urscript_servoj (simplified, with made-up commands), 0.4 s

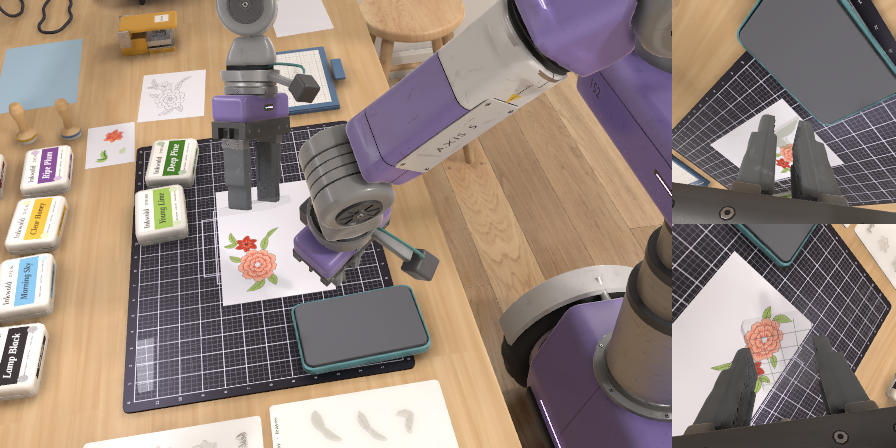R joints 0 66 4 62 10 46 31, 620 -23 865, 11 51 -85, 57 67 47, 50. L joints 4 52 0 85 6 43 -61, 535 105 858, 0 -41 -91, 79 56 -25, 18. Torso joints 217. Camera 599 700 1487, -8 -72 -69, -99 15 -5
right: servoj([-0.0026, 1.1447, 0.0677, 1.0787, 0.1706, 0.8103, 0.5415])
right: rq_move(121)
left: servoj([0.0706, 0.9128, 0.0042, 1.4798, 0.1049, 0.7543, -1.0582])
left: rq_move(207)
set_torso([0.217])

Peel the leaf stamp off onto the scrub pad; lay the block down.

right: servoj([-0.1680, 1.2322, -0.1256, 0.9367, 0.0212, 0.8584, 0.6758])
right: rq_move(148)
left: servoj([-0.1408, 0.9354, -0.2121, 1.5310, 0.0018, 0.6868, -0.9015])
left: rq_move(217)
